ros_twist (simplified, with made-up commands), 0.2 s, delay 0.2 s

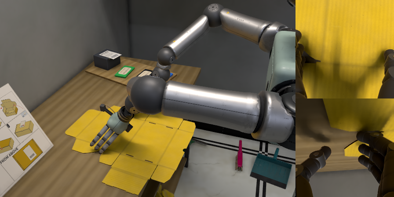R 678 -186 29, 59 0 -81, 2 100 1, 44, tips 0 -32 145, 23 27 145, 0 30 147, -23 30 147. L 697 49 25, 58 -1 -81, -4 -100 -2, 126, tips 0 76 145, 23 -74 147, 0 -74 147, -23 -76 145. Base. Camera 201 864 799, 30 -79 -54, -94 -35 -2

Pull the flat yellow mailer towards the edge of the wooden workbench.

right_twist: {linear: {x: 0.000, y: 0.000, z: 0.000}, angular: {x: 0.00, y: 0.00, z: 0.00}}
right_gripper: {position: 0.044}
right_thumb: {thumb_x: 0.000, thumb_y: 0.000, thumb_z: 0.000}
right_index: {index_x: 0.000, index_y: 0.013, index_z: 0.002}
right_middle: {middle_x: 0.000, middle_y: 0.000, middle_z: 0.000}
right_ring: {ring_x: 0.000, ring_y: 0.000, ring_z: 0.000}
left_twist: {linear: {x: -0.014, y: 0.002, z: -0.002}, angular: {x: 0.00, y: 0.00, z: 0.00}}
left_gripper: {position: 0.126}
left_thumb: {thumb_x: 0.000, thumb_y: 0.000, thumb_z: 0.000}
left_index: {index_x: 0.000, index_y: 0.000, index_z: 0.000}
left_middle: {middle_x: 0.000, middle_y: 0.000, middle_z: 0.000}
left_ring: {ring_x: 0.000, ring_y: 0.000, ring_z: 0.000}
cmd_vel: {linear: {x: 0.000, y: 0.000}, angular: {z: 0.00}}
